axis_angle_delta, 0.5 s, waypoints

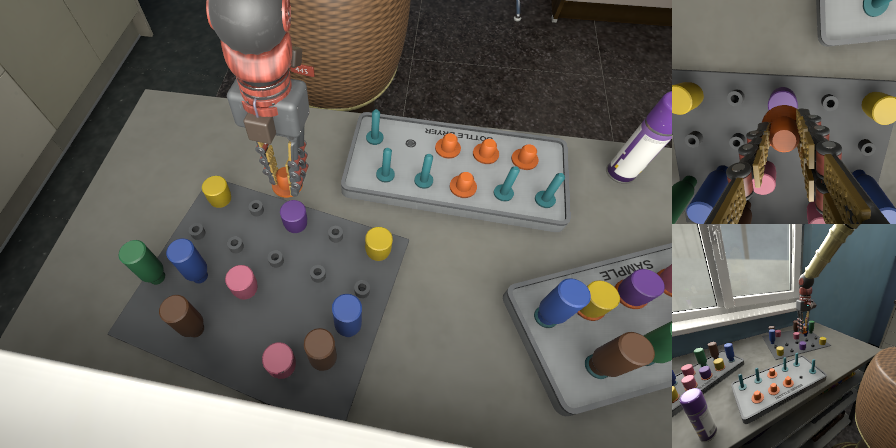R 583 157 159, 1 0 -100, -9 100 -1, 27. Base. Camera 932 406 711, -46 -22 -86, -37 93 -4

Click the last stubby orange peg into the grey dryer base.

position: -17.4 10.0 -0.7; rotation: 0.07 0.21 -0.98 3.3; gripper: 2.1
base: 0.0 0.0 0.0
